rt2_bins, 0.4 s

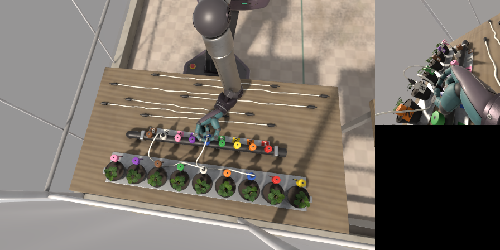R 665 2 81, 97 16 -20, 15 -99 -3, 0, tips 18 36 105, 18 58 108, 6 46 62, -10 43 56, -22 42 50. Base. Camera 867 10 909, -30 -11 -95, -14 99 -7

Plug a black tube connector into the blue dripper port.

0 128 128 127 128 128 128 255 130 136 121 130 120 120 128 128 128 128 128 128 128 128 128 128 128 128
